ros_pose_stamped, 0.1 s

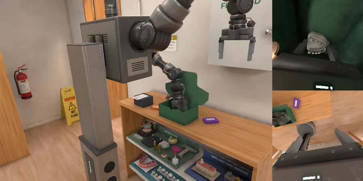R 381 -434 446, 0 0 -100, 0 -100 0, 110. L 455 -105 23, 0 -24 -97, 100 1 0, 68. Base. Camera -455 -799 582, 58 75 -31, 78 -63 -7
right_pose: {position: {x: 0.3807, y: -0.4339, z: 0.4457}, orientation: {x: -1.000, y: 0.000, z: 0.000, w: 0.000}}
right_gripper: {position: 0.1100}
left_pose: {position: {x: 0.4553, y: -0.1047, z: 0.0231}, orientation: {x: 0.700, y: 0.704, z: -0.085, w: 0.084}}
left_gripper: {position: 0.0676}
base: {forward: 0.0000, left: 0.0000, turn_left: 0.000}

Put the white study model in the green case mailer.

left_pose: {position: {x: 0.4564, y: -0.1048, z: 0.0210}, orientation: {x: 0.700, y: 0.704, z: -0.085, w: 0.084}}
left_gripper: {position: 0.0826}
